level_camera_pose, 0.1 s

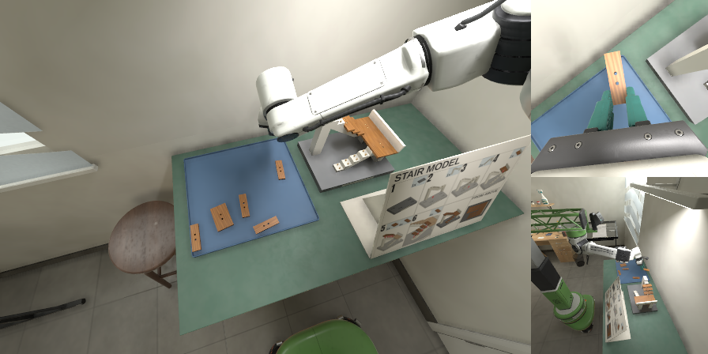R 37 447 432, 7 91 41, 99 0 -17, 24. Base. Head -17 60. Camera 611, 0 87 50, 100 0 0
R509612358507591541599500483024 B500500500 E500500

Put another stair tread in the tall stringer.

R521604358503591540600500492016
